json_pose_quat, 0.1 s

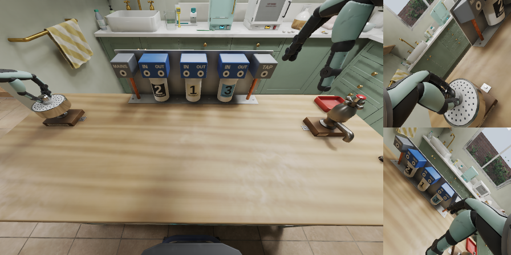R 441 -183 1126, 0 0 -100, 100 0 0, 81, tips 13 -10 103, 18 89 104, 3 90 105. L 598 516 950, 0 0 -100, -99 15 0, 17, tips 19 -25 104, 18 -56 106, 2 -52 104. Camera 234 1 1222, 64 0 -77, 0 -100 0
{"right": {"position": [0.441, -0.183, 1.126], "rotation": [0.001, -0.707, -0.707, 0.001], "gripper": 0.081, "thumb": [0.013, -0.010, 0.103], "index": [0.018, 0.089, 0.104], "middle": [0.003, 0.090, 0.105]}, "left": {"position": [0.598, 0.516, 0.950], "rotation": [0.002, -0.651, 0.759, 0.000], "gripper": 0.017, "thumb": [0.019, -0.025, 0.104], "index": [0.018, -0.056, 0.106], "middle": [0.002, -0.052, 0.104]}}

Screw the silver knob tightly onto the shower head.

{"left": {"rotation": [0.001, -0.645, 0.764, 0.000], "gripper": 0.002, "thumb": [0.016, -0.032, 0.102], "index": [0.018, -0.051, 0.104], "middle": [0.002, -0.050, 0.103]}}
